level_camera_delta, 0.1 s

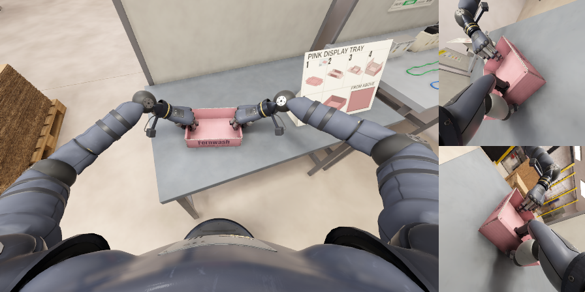R 85 522 441, -18 95 27, -98 -16 -8, 4, tips 15 36 124, 23 55 124, 7 56 122, -10 45 57, -22 42 51. L -134 527 438, 4 96 28, -100 4 -1, 4, tips 15 -35 124, 22 -54 123, 6 -54 123, -10 -44 55, -22 -42 51. Base. Camera 553, 0 84 55, 100 0 0

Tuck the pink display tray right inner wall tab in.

R500511501498501499496t503524490i498493497m499495497r500499499l500500500 L500511501497500499497t504469486i499508497m500509496r500501501l500500500 B500500500
